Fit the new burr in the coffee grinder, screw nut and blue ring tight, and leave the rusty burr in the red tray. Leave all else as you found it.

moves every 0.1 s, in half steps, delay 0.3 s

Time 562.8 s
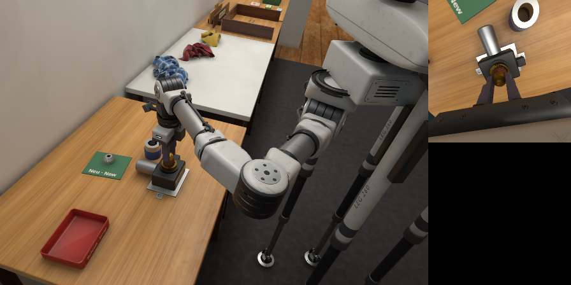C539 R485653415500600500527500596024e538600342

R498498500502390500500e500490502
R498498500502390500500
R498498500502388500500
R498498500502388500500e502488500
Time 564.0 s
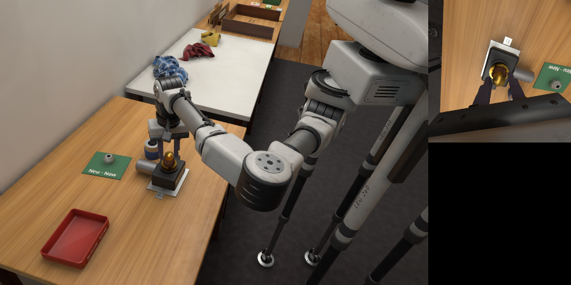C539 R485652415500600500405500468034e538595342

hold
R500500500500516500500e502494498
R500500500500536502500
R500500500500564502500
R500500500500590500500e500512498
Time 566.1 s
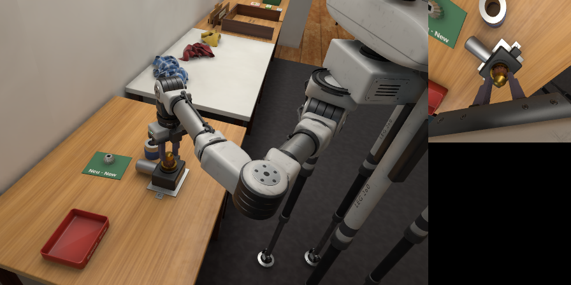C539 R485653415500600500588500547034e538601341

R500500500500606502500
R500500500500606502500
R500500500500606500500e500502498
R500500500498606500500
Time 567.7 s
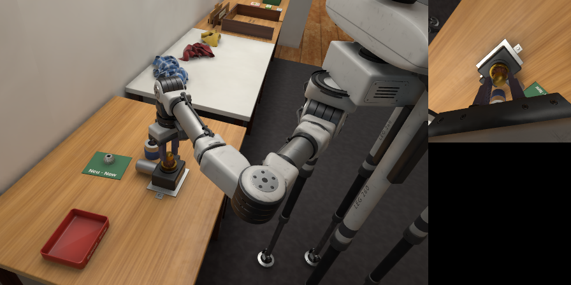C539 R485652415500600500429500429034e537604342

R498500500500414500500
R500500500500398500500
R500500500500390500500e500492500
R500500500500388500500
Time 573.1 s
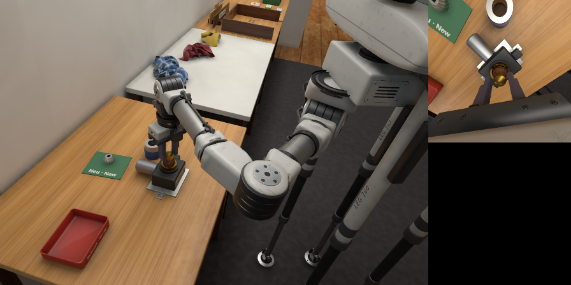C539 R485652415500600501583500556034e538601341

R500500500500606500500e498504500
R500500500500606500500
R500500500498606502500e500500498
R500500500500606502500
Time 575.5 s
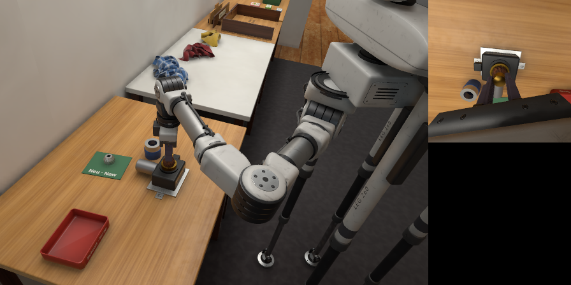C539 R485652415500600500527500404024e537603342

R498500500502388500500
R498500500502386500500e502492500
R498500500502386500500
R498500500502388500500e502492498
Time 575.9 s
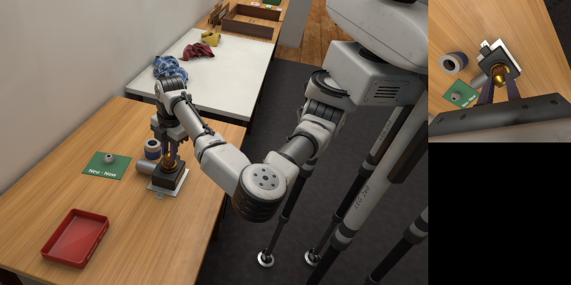C539 R485652415500600500584500446024e537603342

R498500500502388500500
R500500500502388500500e502494498
R500500500502388500500
R500500500502388498500e500490502
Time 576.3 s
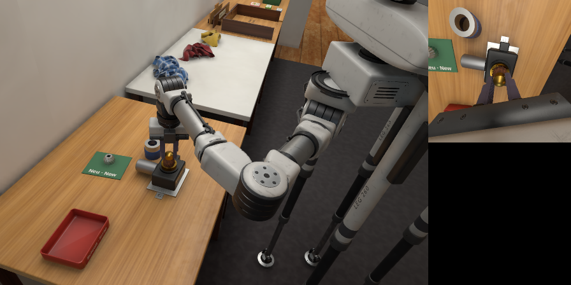C539 R485652415500600500597500525024e538601341

R500500500502388498500
R500500500502388498500
R500500500502388498500e502490498
R500500500502388498500
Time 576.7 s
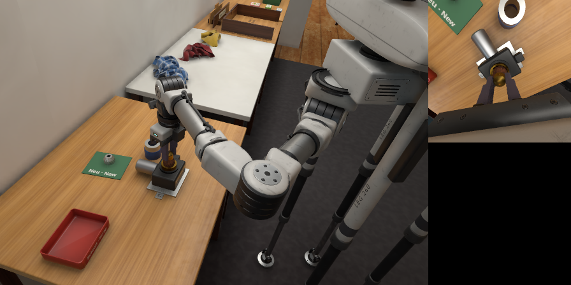C539 R485652415499600500547500588024e538600341

R500500500502388500500
R500500500502388500500e505492497
R500500500502388500500
R500500500504386501500e504490499
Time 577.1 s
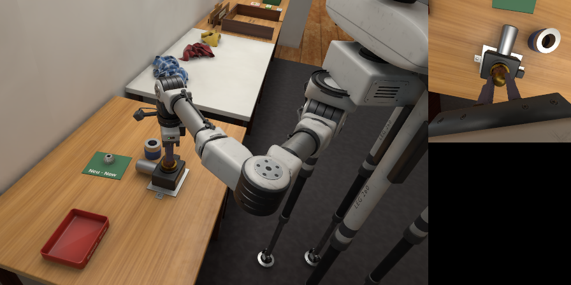C539 R485652415500600499458500591024e538598342

R500500500504388501500
R500500500502392500510
R500500500502406500500e502490500
R500500500502426500500
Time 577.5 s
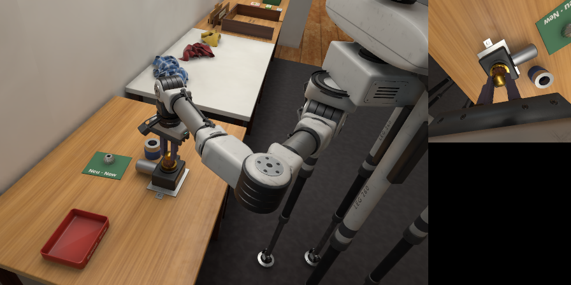C539 R485652414500600500408500540024e538596342

R500500500500458500500
hold
R498500502500498500500
hold
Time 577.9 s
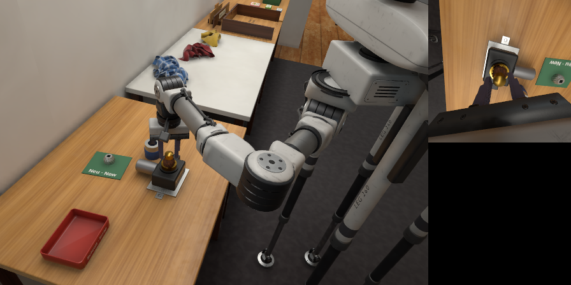C539 R485652414500600501404500473034e539594341

R500500500
hold
hold
hold
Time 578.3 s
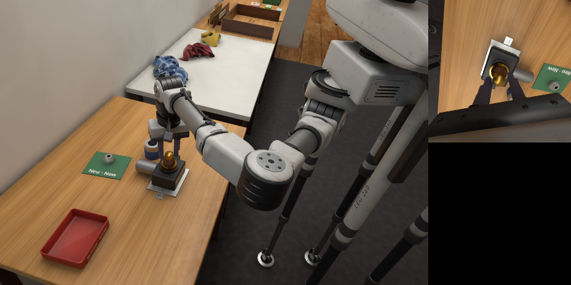C539 R485652415500600500406500466034e538594342

R500500500500516500500
R500500500500536502500
R500500500500566502500
R500500500498590500500e500504498
R500500500498602500500
R500498500498606500500e500504498
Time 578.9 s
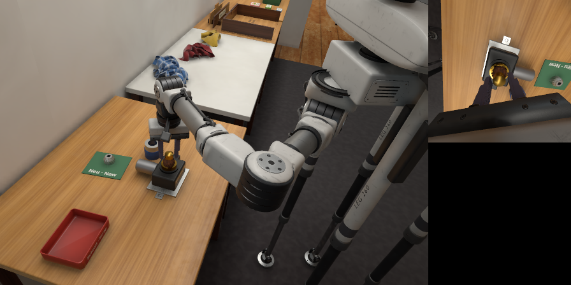C539 R485652415500600500402500478034e538595341

R500498500500606500500
R500500500500606500500
R500502500500606500500e500506500
R500500500498606502500
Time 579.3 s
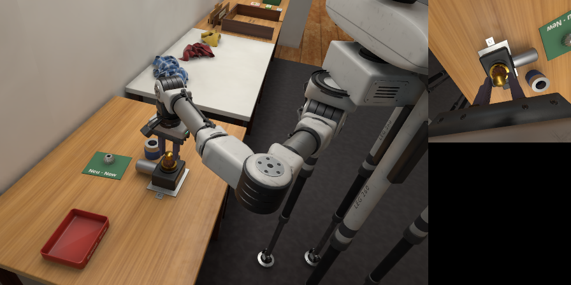C539 R485652414500600500417500556034e538597341

R500500500498606502500
R500500500500606500500e498510502
R500500500500606500500
R500500500498606500500e500502498
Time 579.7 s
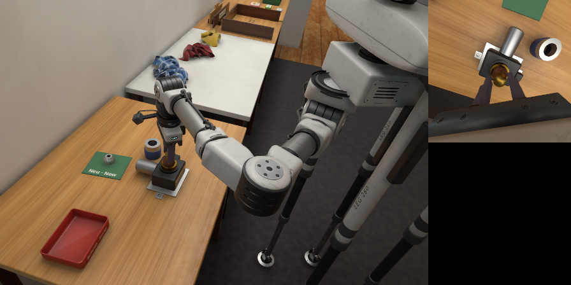C539 R485652414500600500471500596034e538598341

R500500500498606502500
R500500500500606502500
R500500500500606500500e500506500
R500500500498606500500
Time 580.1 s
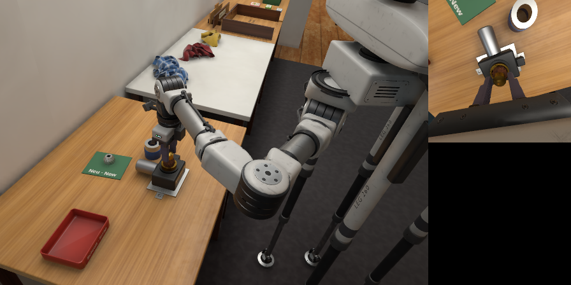C539 R485652415500600500547500588034e538600341

R500500500498606500500e498502502
R500500500500606500500
R500500500500606500500e500506498
R500500500500606502500
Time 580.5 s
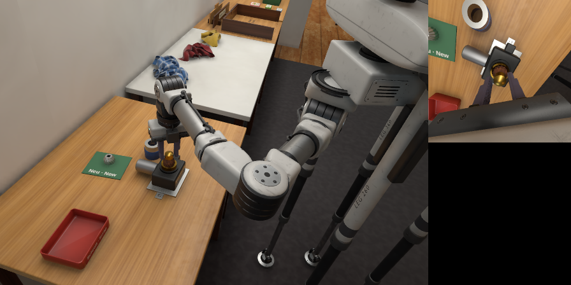C539 R485652415500600500598500520034e538601342

R500500500500606502500e500500500
R500500500498606500500
R500500500498606500500
R500500500500606500500e500504500
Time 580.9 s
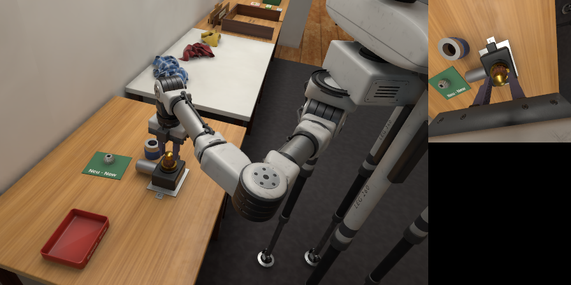C539 R485652415500600500589500454034e538603341

R500500498500606502500
R500500500500606502500e503500496
R500502500500606500500
R500500500498604500500
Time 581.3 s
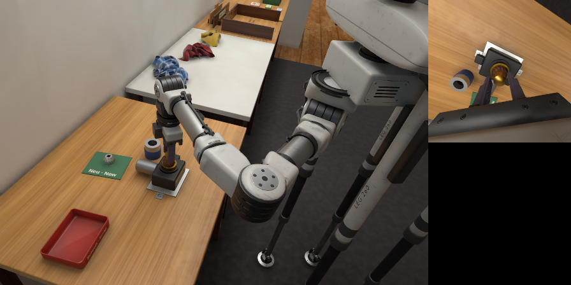C539 R485652415500600500521500402034e538603342

R500498500500590500500e500500500
R500500500500572500466
R500500500500544500500
R500502500500514500500
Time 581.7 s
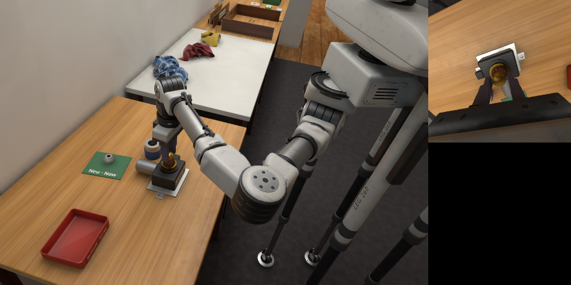C539 R485652415500600500448500415034e537604342

R500500500500474500500
R500500500500440500500
R500500500500414500500e500490500
R500500500500398500500
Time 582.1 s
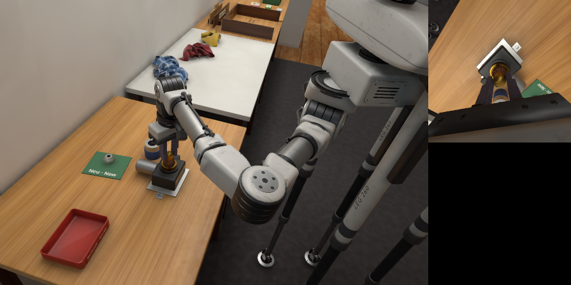C539 R485652415500600500429500429025e537605342

R500500500500390500500
R500500500502388500500e500494498
R500500500502388500500
R500500500502388500500
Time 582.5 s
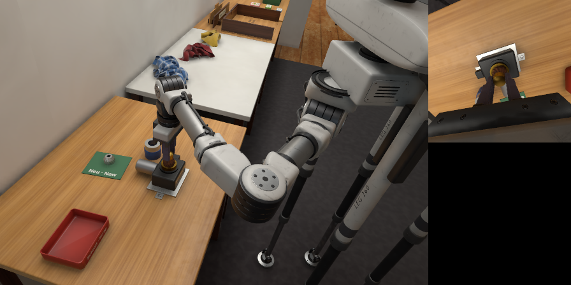C539 R485652415500600500487500401024e537604342

R500500500502386500500e503498496
R500500500502386500500
R500500500502388500500e502496498
R500500500502388500500
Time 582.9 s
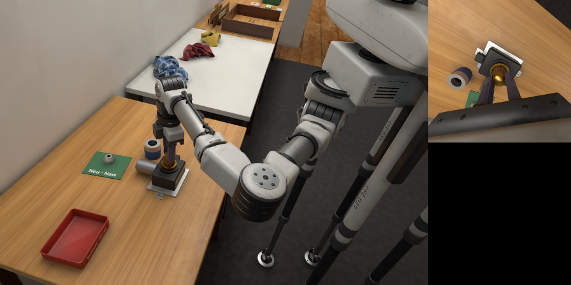C539 R485652415500600499564500423024e537602342

R500500500502388500500e505492497
R500500500502388500500
R500500500502388500500e502494498
R500500500502388500500
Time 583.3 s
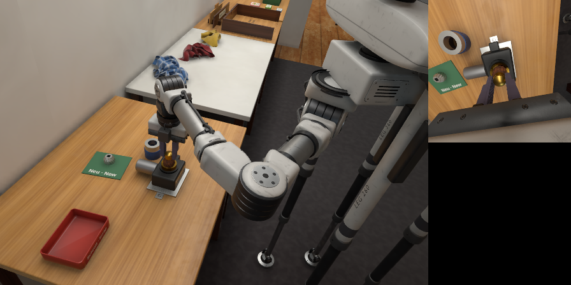C539 R485652415500600499599500485024e537602342

R500500500502388500500e505492497
R500500500502388500500
R500500500502388500500e500490502
R500500500502388500500
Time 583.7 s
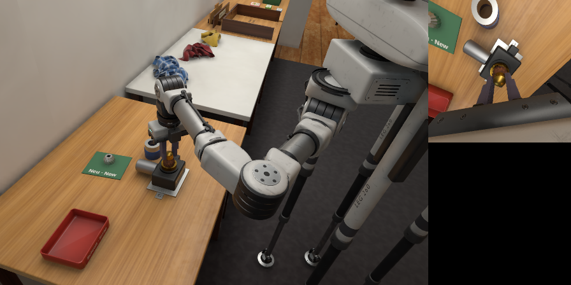C539 R485652415500600500578500562024e538601341

R500500500502388500500e502494498
R500500500502388498500
R500500500502388498500e502492498
R500500500502388500500
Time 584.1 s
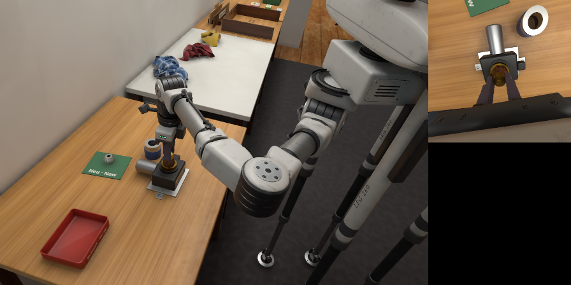C539 R485652415499600500508501600024e538599341

R500500500502388500500e505490497
R500500500502388500500
R500500500502386500500e502488500
R500500500502390500510
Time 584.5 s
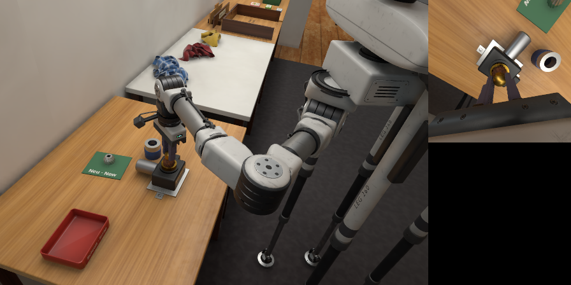C539 R485652415500600499425500566024e538596342

R500500500502406502500
R500500500502426502500e504490499
R500500500502458500500
hold
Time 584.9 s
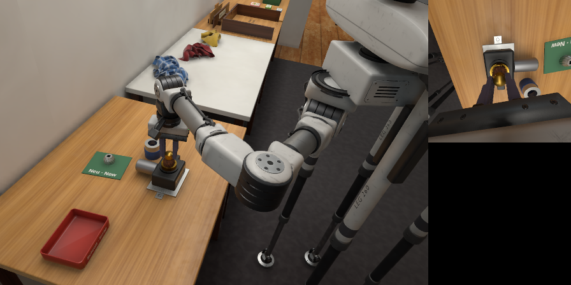C539 R485652415500600500400500492026e538595342

R500500500500498500500
hold
hold
hold
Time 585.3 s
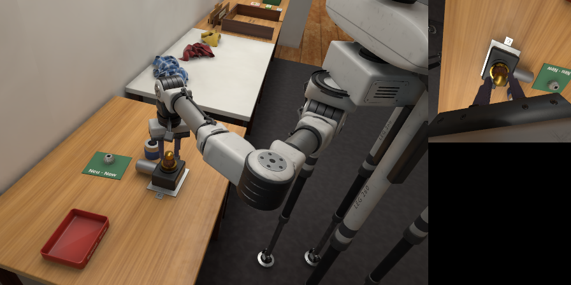C539 R485652415500600500406500466034e539593341

R500500500500516500500
R500500502500536500500
R500500502500566500500
R498500500500590500500e498506502
R498500500500602500500
